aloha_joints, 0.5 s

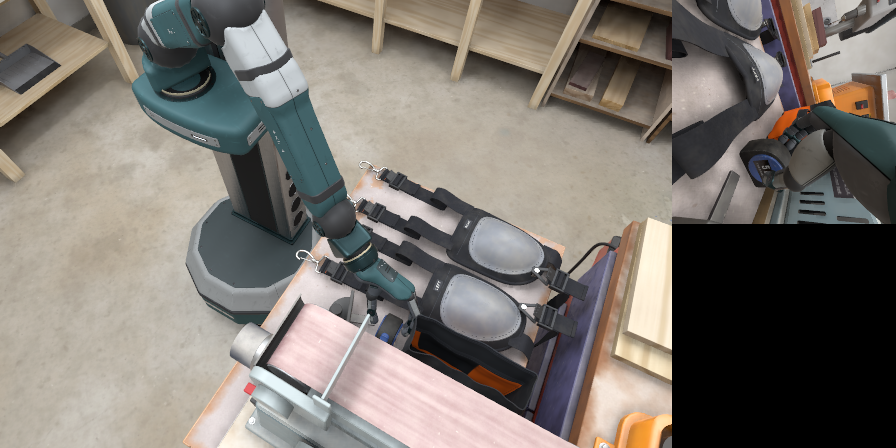R joints -72 50 99 -23 -36, 277 631 874, 45 23 -86, -17 97 18, 48, tips 15 15 125, 21 78 125, 4 78 125. Torso joints 650. Camera 571 683 1678, -46 -27 -85, -50 87 -1
[-1.250, 0.867, 1.730, -0.403, -0.622, 0.50, 0.015, 0.015, 0.125, 0.021, 0.078, 0.125, 0.004, 0.078, 0.125, 0.650]

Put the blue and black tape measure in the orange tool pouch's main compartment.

[-1.245, 0.900, 1.711, -0.418, -0.625, 0.43, 0.015, 0.021, 0.125, 0.021, 0.073, 0.125, 0.004, 0.073, 0.125, 0.650]
